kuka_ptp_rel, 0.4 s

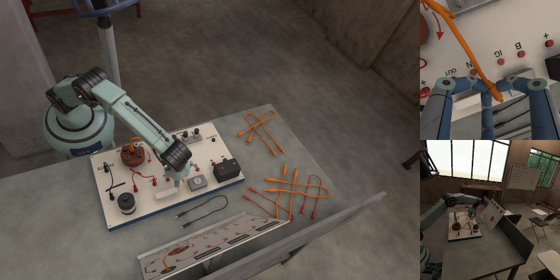R joints -28 33 63 10 85 -13, 460 308 101, -29 15 -95, 76 64 -13, 9, tips 0 -11 130, 12 11 131, -10 -1 128. Torso joints 128. Base. Camera 979 92 1047, -52 33 -79, 43 90 10

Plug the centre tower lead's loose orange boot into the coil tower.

PTP_REL {A1 10.98, A2 -7.34, A3 3.05, A4 17.32, A5 4.26, A6 10.45}
GRIP(0.4)
SET_thumb({thumb_x 0.0, thumb_y 0.9, thumb_z -0.5})
SET_index({index_x 0.1, index_y -1.9, index_z -1.7})
SET_middle({middle_x 0.0, middle_y 1.7, middle_z 1.2})
